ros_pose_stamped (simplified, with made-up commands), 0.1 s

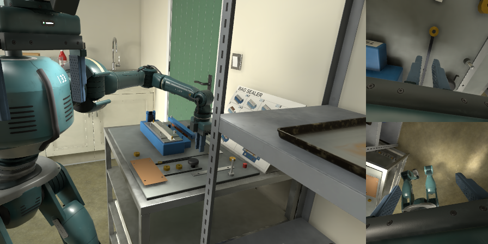R 379 -173 383, 0 0 -100, 0 -100 0, 110. L 365 494 57, 0 0 -100, 78 -62 0, 22. Base. Camera 714 -406 481, -41 86 -31, 89 45 5
right_pose: {position: {x: 0.3794, y: -0.1730, z: 0.3832}, orientation: {x: -1.000, y: 0.000, z: 0.000, w: 0.000}}
right_gripper: {position: 0.1100}
left_pose: {position: {x: 0.3648, y: 0.4944, z: 0.0566}, orientation: {x: -0.900, y: -0.436, z: 0.001, w: 0.001}}
left_gripper: {position: 0.0217}
base: {forward: 0.0000, left: 0.0000, turn_left: 0.000}

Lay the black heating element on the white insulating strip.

right_pose: {position: {x: 0.3792, y: -0.1729, z: 0.3833}, orientation: {x: -1.000, y: 0.000, z: 0.000, w: 0.000}}
left_pose: {position: {x: 0.3671, y: 0.4946, z: 0.0516}, orientation: {x: -0.896, y: -0.444, z: 0.001, w: 0.001}}
